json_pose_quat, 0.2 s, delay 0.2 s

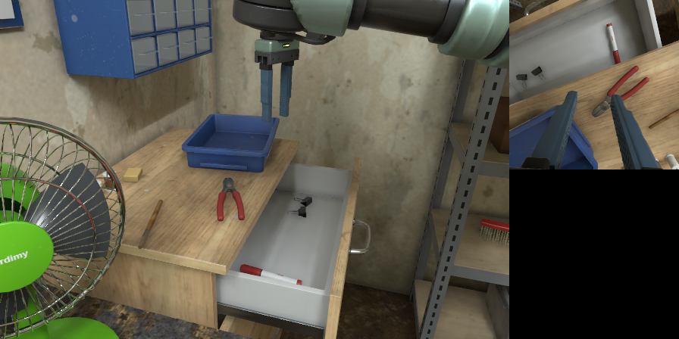R 423 -244 343, 0 -1 -100, 45 89 -1, 40. Camera 247 468 558, 27 -87 -42, -96 -30 1
{"arm": {"position": [0.423, -0.244, 0.343], "rotation": [0.001, -0.232, -0.973, 0.003], "gripper": 0.040}}

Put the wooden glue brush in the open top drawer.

{"arm": {"position": [0.494, -0.188, 0.298], "rotation": [-0.001, -0.354, -0.935, 0.001]}}
